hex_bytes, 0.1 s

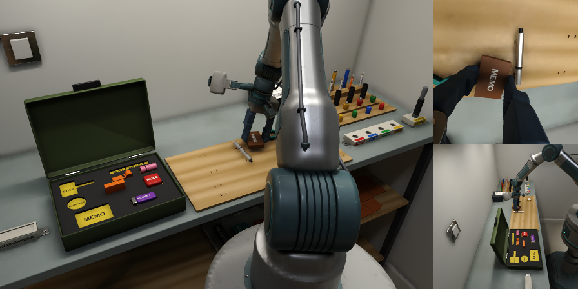R 113 671 1001, -21 98 -3, -97 -21 -14, 51. Base. Camera 1572, 1 57 82, 100 -2 0

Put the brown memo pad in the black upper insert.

84389B70980C82674E774800800800
